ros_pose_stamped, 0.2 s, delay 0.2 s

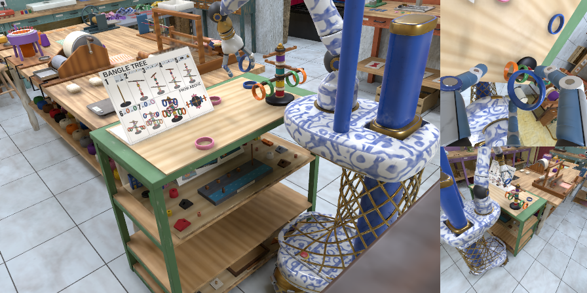R 450 108 1067, 0 -41 -91, -14 -90 40, 87, tips 0 -58 146, 43 23 147, -43 23 146. Base. Camera -625 1105 1560, 67 -53 -51, -65 -75 -7
pose: {position: {x: 0.4496, y: 0.1079, z: 1.0670}, orientation: {x: 0.976, y: -0.067, z: 0.016, w: 0.208}}
gripper: {position: 0.0874}
thumb: {thumb_x: 0.0000, thumb_y: -0.0581, thumb_z: 0.1465}
index: {index_x: 0.0429, index_y: 0.0230, index_z: 0.1465}
middle: {middle_x: -0.0426, middle_y: 0.0226, middle_z: 0.1463}
base: {forward: 0.0000, left: 0.0000, turn_left: 0.000}

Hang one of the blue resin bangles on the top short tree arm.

pose: {position: {x: 0.4116, y: 0.0818, z: 1.0645}, orientation: {x: 0.955, y: -0.042, z: -0.015, w: 0.294}}
gripper: {position: 0.0729}
thumb: {thumb_x: 0.0000, thumb_y: -0.0584, thumb_z: 0.1464}
index: {index_x: 0.0344, index_y: 0.0213, index_z: 0.1458}
middle: {middle_x: -0.0340, middle_y: 0.0206, middle_z: 0.1456}
base: {forward: 0.0000, left: -0.0001, turn_left: 0.000}
